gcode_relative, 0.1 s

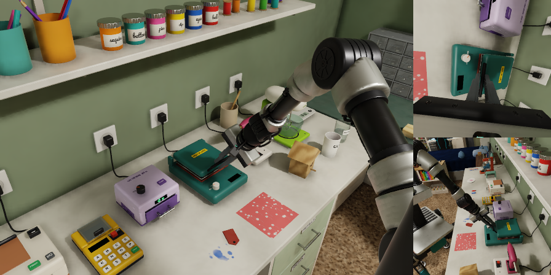R 651 272 112, 40 41 -82, 58 57 57, 13. Camera -276 331 843, 83 -1 -56, 1 -100 2

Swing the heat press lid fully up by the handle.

G91 G1 X0.5 Y0.5 Z0.3 A-0.1 B0.0 C0.1 S5.7
